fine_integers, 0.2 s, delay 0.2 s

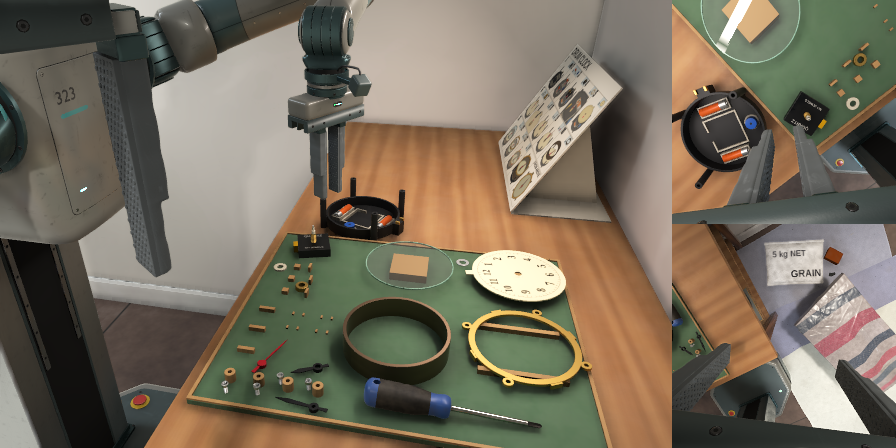R 426 -488 349, 0 0 -100, -58 -82 0, 128. L 432 161 117, 0 0 -100, -54 -84 0, 24. Base. Camera 626 -665 508, -19 86 -48, 98 21 0
42643,-48827,34905,-29923,9493,31,12800,43206,16074,11736,-30139,8848,14,2436,0,0,0

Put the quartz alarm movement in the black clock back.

42652,-48828,34886,-29931,9497,29,12800,41391,12976,9270,-31208,-3266,20,2436,-2,-13,-3
